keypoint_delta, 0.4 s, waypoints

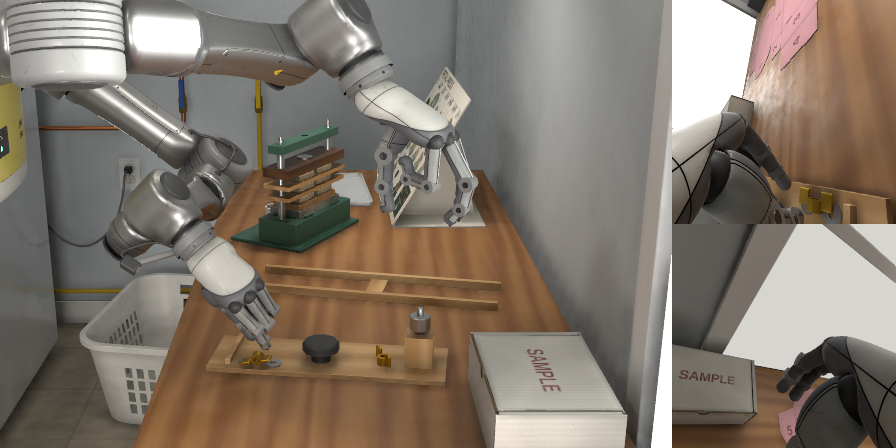R 99 337 1120, 0 100 0, 86 0 -51, 66, tips 12 10 134, 26 92 136, 7 92 135, -11 44 71. L -113 586 1301, 40 88 26, -58 2 81, 10, tips 16 -32 134, 17 -69 135, 7 -47 81, -11 -44 72. Base. Camera 639, 0 31 95, 100 0 0

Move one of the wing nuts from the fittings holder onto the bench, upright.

R500500499496500503504500498t500500500m500500500r500500500 L513490535485519451456520431t499500500i499499500m500500500r500500500 B500500500
